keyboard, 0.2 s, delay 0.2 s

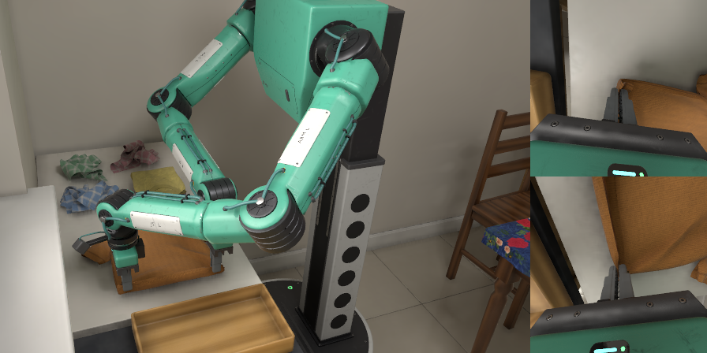R -70 823 1005, 0 100 1, -39 -1 92, 3. L -271 824 924, 1 100 0, -39 0 92, 3. Base. Camera 1633, 3 49 87, 100 -7 0

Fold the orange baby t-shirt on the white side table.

R> x3 L> f1 x3
